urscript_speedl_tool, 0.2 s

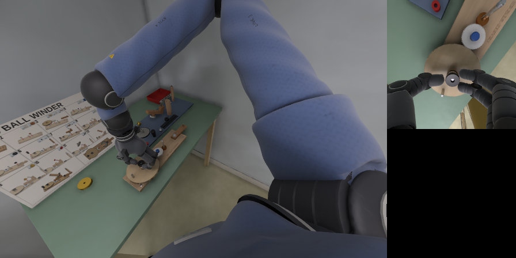R -232 510 296, 0 100 -1, 99 0 -10, 28, tips 0 -26 158, 15 24 161, -15 24 160. Base. Camera 578, 0 70 71, 100 0 0

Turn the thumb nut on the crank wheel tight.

speedl(in_tool([-0.008, 0.001, -0.001, -0.01, 0.01, -1.78]), a=5)
rq_move(208)
set_thumb([0.000, 0.000, 0.000])
set_index([0.000, 0.000, 0.000])
set_middle([0.000, 0.000, 0.000])
set_base([0.000, 0.000, 0.00])
